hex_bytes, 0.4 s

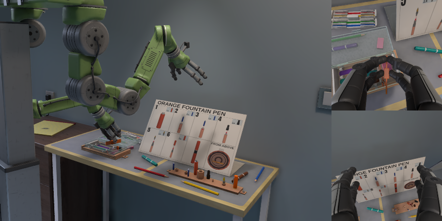R 113 201 1487, 50 70 51, 71 1 -70, 126, tips 18 -74 147, 18 74 147, -18 74 147, -18 -74 147. L -220 512 1539, 44 83 35, 65 -3 -76, 0, tips 18 7 146, 18 -6 146, -18 -12 147, -18 12 147. Base. Camera 598, 1 23 97, 100 -4 0

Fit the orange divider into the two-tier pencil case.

8008008008008008000008008008008008008008008008008008008007FE7128849E884058FFFF800800800800800800800800800800800800800800800
